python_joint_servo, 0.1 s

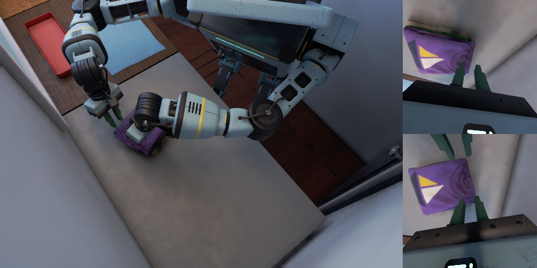R joints 110 57 -68 103 -87 87 -40, 537 -266 925, 13 28 -95, 99 -9 10, 22. L joints 121 -10 -81 60 86 -83 -27, 549 -161 922, 7 -25 -97, 99 -9 10, 22. Torso joints 347. Base. Camera 833 185 1827, -39 -18 -90, -47 88 2
right.servo_j([1.922, 0.987, -1.178, 1.803, -1.514, 1.525, -0.696])
right.gripper.move(0.022)
left.servo_j([2.116, -0.174, -1.406, 1.039, 1.507, -1.448, -0.470])
left.gripper.move(0.022)
torso.move(0.347)
base.move(0.000, 0.000, 0.000)

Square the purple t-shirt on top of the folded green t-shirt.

right.servo_j([1.920, 0.996, -1.177, 1.820, -1.512, 1.523, -0.687])
left.servo_j([2.120, -0.167, -1.417, 1.063, 1.516, -1.442, -0.452])
